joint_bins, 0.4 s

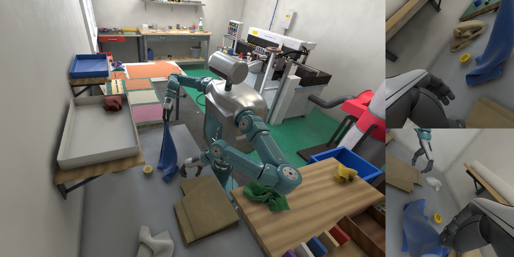R joints 80 63 -62 140 73 -57 25, 408 -122 209, 13 17 -98, 59 78 21, 0, tips 15 40 125, 21 46 124, 5 53 127. L joints 26 81 -17 141 65 -65 34, 399 276 142, -1 0 -100, -92 39 1, 40, tips 15 -19 124, 21 -74 125, 4 -74 125. Torso joints 257. Base. Camera 663 806 860, -34 -73 -59, -92 37 7

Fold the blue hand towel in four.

111 171 129 125 168 151 65 0 128 128 128 128 128 128 128 128 128 128 128 128 128 128 128 128 107 128 128 128 128 128 128 128 128 128 128 128 128 128
